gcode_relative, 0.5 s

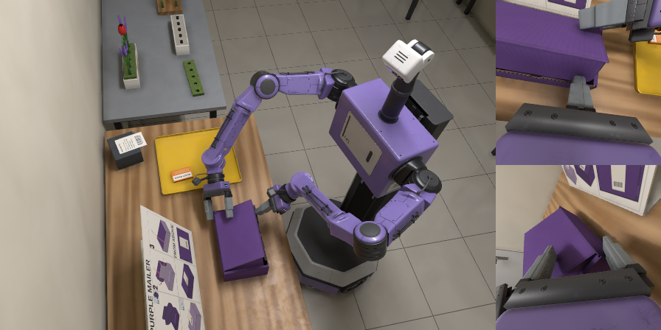R 645 -52 877, 25 85 -46, 57 -52 -64, 89. L 504 -3 885, 65 -17 -74, -24 -97 1, 0. Base. Camera 920 613 2274, -28 -49 -83, -90 43 5

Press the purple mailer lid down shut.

T1 G91 G1 X-5.9 Y-0.6 Z-8.0 A-2.3 B-6.6 C4.1 S88.4
T2 G91 G1 X-27.4 Y6.6 Z5.3 A0.1 B0.4 C0.0 S0.0
